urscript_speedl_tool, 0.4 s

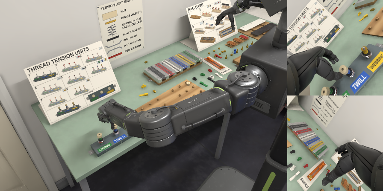R 419 642 1303, 0 100 0, -72 0 69, 81, tips 13 -10 103, 18 89 104, 3 90 105, -11 90 102, -24 88 86. L -186 848 791, 0 100 0, 43 0 -90, 33, tips 12 -15 105, 20 -61 106, 6 -61 105, -9 -34 55, -18 -32 50. Base. Camera 933, -3 65 76, 100 4 0

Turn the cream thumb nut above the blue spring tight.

speedl(in_tool([0.000, 0.001, 0.000, 0.00, 0.00, 0.00]), a=5) # right
rq_move(0) # right
set_thumb([0.000, 0.000, 0.000]) # right
set_index([0.000, 0.000, 0.000]) # right
set_middle([0.000, 0.000, 0.000]) # right
set_ring([0.000, 0.000, 0.000]) # right
set_little([0.000, 0.000, 0.000]) # right
speedl(in_tool([0.056, -0.019, 0.000, 0.01, -0.01, -0.13]), a=5) # left
rq_move(161) # left
set_thumb([0.000, 0.000, 0.000]) # left
set_index([0.000, 0.000, 0.000]) # left
set_middle([0.000, 0.000, 0.000]) # left
set_ring([0.000, 0.000, 0.000]) # left
set_little([0.000, 0.000, 0.000]) # left
set_base([0.000, 0.000, 0.000])
